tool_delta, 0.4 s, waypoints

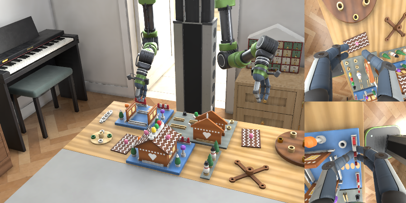R -123 886 1678, -9 99 8, 41 -4 91, 1, tips 0 -10 145, 12 9 147, -12 8 146. L 441 746 1351, 5 98 -20, -65 -12 -75, 30, tips 0 24 145, 12 -23 146, -12 -24 147. Base. Camera 951, -3 48 88, 100 7 0

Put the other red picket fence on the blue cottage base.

R496500509500499499499t500510495i500492497m500491497 L500500500500500500501t500500500i500501500m500500500 B500500500
